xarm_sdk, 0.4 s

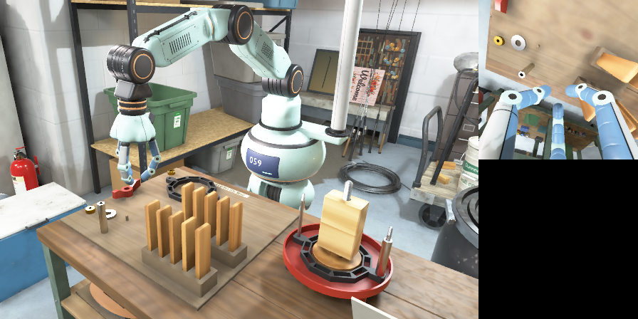R 671 17 184, 5 -1 -100, 6 100 -1, 28, tips 0 -22 146, 19 11 146, -19 11 146. Base. Camera 1121 646 549, -74 -54 -39, -60 80 4
arm.set_servo_cartesian([671.0, 16.5, 183.9, -179.5, 3.0, 176.6])
arm.set_gripper_position(166)
arm.move_thumb(0.0, -21.7, 146.1)
arm.move_index(18.9, 11.0, 146.3)
arm.move_middle(-19.2, 10.9, 146.4)
base.move(0.0, 0.0, 0.0)

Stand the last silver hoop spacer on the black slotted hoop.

arm.set_servo_cartesian([705.1, -52.0, 142.7, -179.5, 4.1, 168.5])
arm.set_gripper_position(167)
arm.move_thumb(0.0, -22.3, 146.2)
arm.move_index(19.0, 11.1, 146.3)
arm.move_middle(-19.3, 10.9, 146.4)
base.move(0.0, -0.2, 0.0)
